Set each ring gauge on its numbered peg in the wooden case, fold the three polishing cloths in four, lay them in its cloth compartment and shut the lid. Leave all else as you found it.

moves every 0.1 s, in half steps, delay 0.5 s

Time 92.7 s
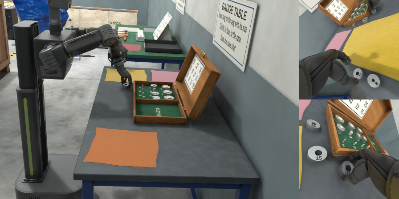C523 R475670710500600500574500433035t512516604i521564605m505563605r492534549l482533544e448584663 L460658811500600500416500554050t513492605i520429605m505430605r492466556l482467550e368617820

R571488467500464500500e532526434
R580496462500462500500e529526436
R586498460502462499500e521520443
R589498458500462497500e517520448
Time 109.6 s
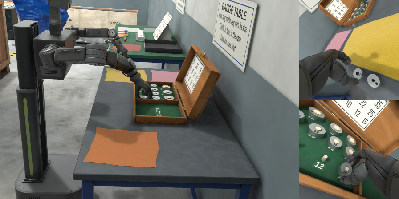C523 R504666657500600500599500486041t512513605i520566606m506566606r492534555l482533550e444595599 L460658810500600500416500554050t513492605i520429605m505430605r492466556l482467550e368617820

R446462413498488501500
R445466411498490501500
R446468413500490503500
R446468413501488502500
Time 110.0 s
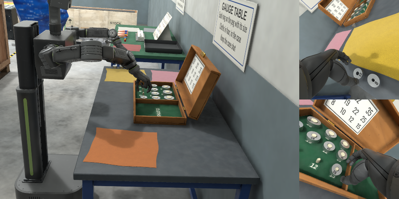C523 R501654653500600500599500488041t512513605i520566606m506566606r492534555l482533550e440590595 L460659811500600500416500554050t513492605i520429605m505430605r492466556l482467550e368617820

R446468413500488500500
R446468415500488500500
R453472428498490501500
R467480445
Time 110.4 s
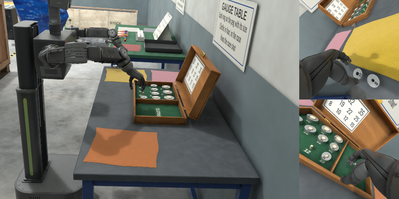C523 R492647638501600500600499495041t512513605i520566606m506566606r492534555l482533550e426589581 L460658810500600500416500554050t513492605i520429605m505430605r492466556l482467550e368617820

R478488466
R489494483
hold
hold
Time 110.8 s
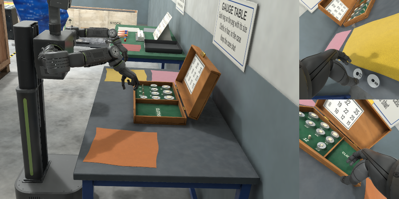C523 R483641624501600500600499502041t512513605i520566606m506566606r492534555l482533550e409597568 L460658810500600500416500554050t513492605i520429605m505430605r492466556l482467550e368617820

hold
R499500498500498500500 L499504498
L500514500t500494500i500503500m500504500r500500499
L500530500t500499500i500502500m500502500r500499500
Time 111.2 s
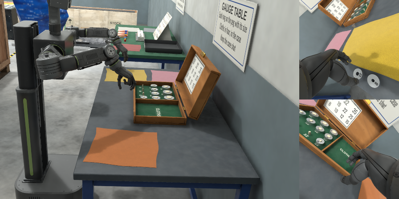C523 R480639618500600500600500504041t512513605i520566606m506566606r492534555l482533550e401602565 L460658810500600500416500554050t513492605i520429605m505430605r492466556l482467550e368617820

L500542503t500496500i500503500m500503500r500499500
R497498500 L500550503t500500499i500501500m500500499r500500501
L500550503m500499500
L500542500m500499500
L500528500
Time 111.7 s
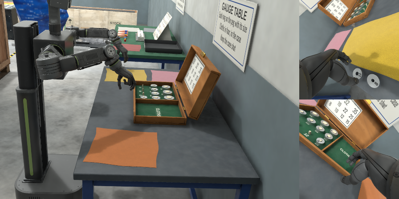C523 R480639618500600500600500505041t512513605i520566606m506566606r492534555l482533550e401602565 L460660810500600500416500553046t513490605i520430605m505431605r492466555l482467550e368617820

hold
L497504500
hold
L497500500
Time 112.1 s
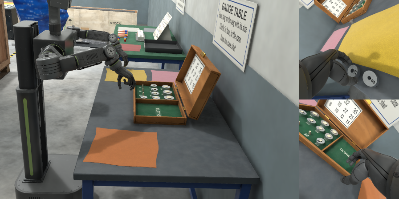C523 R479639618500600500600500505041t512513605i520566606m506566606r492534555l482533550e401602565 L460669811500600500416500554045t513489604i520432605m505432605r492466556l482467550e369617820

hold
hold
hold
Lt500495501i500505500m500505500
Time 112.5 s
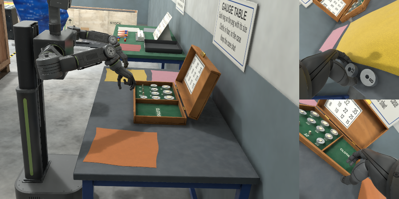C523 R479639618500600500600500505041t512513605i520566606m506566606r492534555l482533550e401602565 L460671811500600500416500554045t513489604i520432605m505432605r492466556l482467550e369617820

hold
Li500505500m500505500
Lt500495500i500505500m500505500
Lt499495500i500506500m500505500
Lt499495500i500506500m500505500
Lt500495499i500503499m500502499r500500499
Lt502485496i499506498m500505498r500500498l500500499
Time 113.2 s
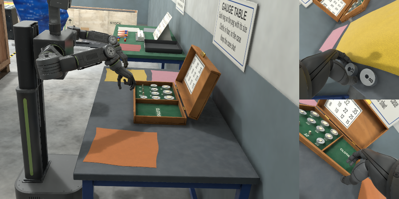C523 R479639618500600500600500505041t512513605i520566606m506566606r492534555l482533550e401602565 L460671811500600500416500554038t513486605i520435606m505435605r492466556l482467550e369617820

Lt503476492i499510497m500509496r500500497l500500498
Lt503476492i498511497m500510496
Lt502476493i498513497m499512496r500500498l500500498
Lr500500498l501500498
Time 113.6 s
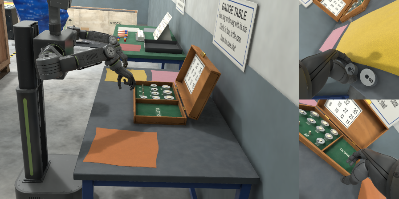C523 R480639618500600500600500505041t512513605i520566606m506566606r492534555l482533550e401602565 L460671811500600500416500554031t512483605i520440606m505439605r492466556l482467550e369617820

Lr500500498
Lt502480494i499511497m500510497r500500498l500500498
Lt501483496i499509498m501508498r500500498l500500498
Lr500500498
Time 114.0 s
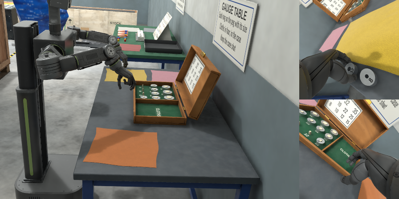C523 R480639618500600500600500505041t512513605i520566606m506566606r492534555l482533550e401602565 L460672811500600500416500554029t513481604i520440605m506439605r492466553l482467548e369617820

L499490498r500500498l500499498
L499480498r500499498
L499458498
L499432498
L500412490t502481495m499509497r499499499l500499499
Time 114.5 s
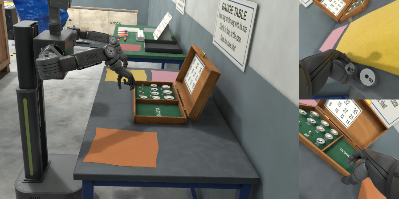C523 R480639618500600500600500505041t512513605i520566606m506566606r492534555l482533550e401602565 L460672811500600500416500554029t513481604i520440605m505440605r492466551l482467545e369617820

L504406476t502479494i499511498m499510497
L511424453t502477493i499512497m499511496
L521454427500498500500t503476492m500512496r500499499
L526480408500496500500
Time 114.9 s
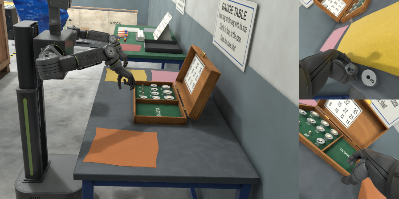C523 R480639618500600500600500505041t512513605i520566606m506566606r492534555l482533550e401602565 L461669811500600500415500553029t513482605i520440605m506439605r492466548l482466543e369617820

L529494398
L529498395500496500500
L529498395
L529498395499496498500
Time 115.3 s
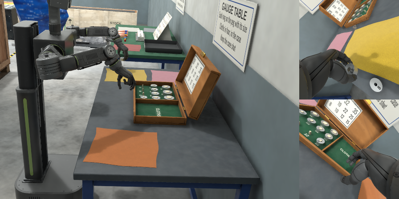C523 R479639618500600500600500505041t512513605i520566606m506566606r492534555l482533550e401602565 L461654807500600500415500553029t513481605i520441605m505440605r491465547l482465543e369615820

L529498395499496498500
Re501500502 L528498396499496498500e569476491
L528498396
L529496398499496498500
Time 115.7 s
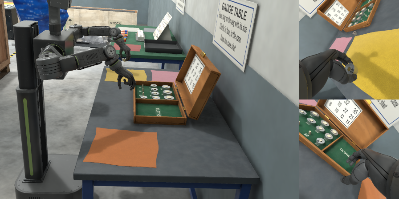C523 R480639618500600500600500505041t512513605i520566606m506566606r492534555l482533550e401602565 L467652791500600500414499552028t513481604i520440605m505440605r492464547l482465542e376613820

L529498398
L528498396499496498500
L528498396
L529498395500496500500e594470454
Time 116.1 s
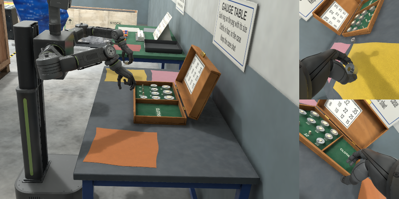C523 R480639618500600500600500505041t512513605i520566606m506566606r492534555l482533550e401602565 L472652772499600500413499549028t513481604i520440605m505440605r492464547l482465542e387610820

L531498397
L529498398499496498500
L529498398499496498500
L529498398499496498500
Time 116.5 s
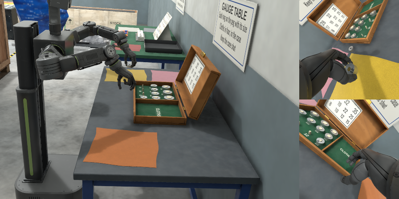C523 R480639618500600500600500505041t512513605i520566606m506566606r492534555l482533550e401602565 L478652752500600500412500547028t513481604i520440605m505440605r492464547l482465542e406605814

L528498396499496498500e580482424
L529498398500496497500
L529496398500496497500
L529496398
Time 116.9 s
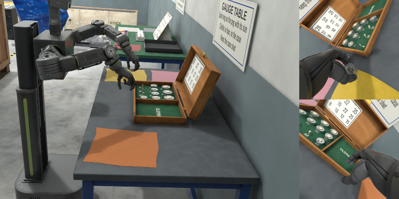C523 R480639618500600500600500505041t512513605i520566606m506566606r492534555l482533550e401602565 L483652736499600500411499546028t513481604i520440605m505440605r492464547l482465542e418601807

L529496398499496498500
L530498400e554496404
L530498400499496498500e547496402
L530498400499496498500e542498398
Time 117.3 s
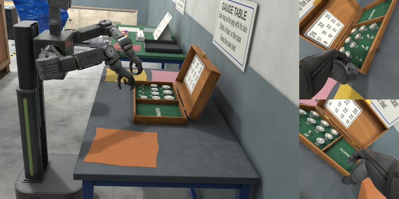C523 R480639618500600500600500505041t512513605i520566606m506566606r492534555l482533550e401602565 L489652718499600500410499543028t513481604i520440605m505440605r492464547l482465542e432598794

L530498400499496498500
L526510408499496498500
L522534424
L515548448
